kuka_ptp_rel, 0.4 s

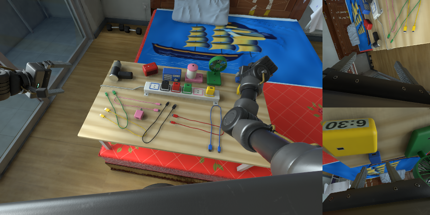R joints 40 3 36 66 20 -65 -42, 695 -515 825, 57 -16 -81, 27 96 0, 54. L joints 70 71 -79 117 -33 -14 -16, 573 327 1008, 66 -43 -62, -35 55 -76, 110. Torso joints 766. Base. Head -5 57. Camera 121 -7 1448, 55 -5 -84, -9 -100 0

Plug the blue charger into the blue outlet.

R: PTP_REL {A1 0.39, A2 0.23, A3 0.33, A4 -1.25, A5 0.03, A6 0.53, A7 0.54}
L: PTP_REL {A1 0.01, A2 -0.05, A3 -0.01, A4 -0.05, A5 -0.02, A6 0.00, A7 0.00}
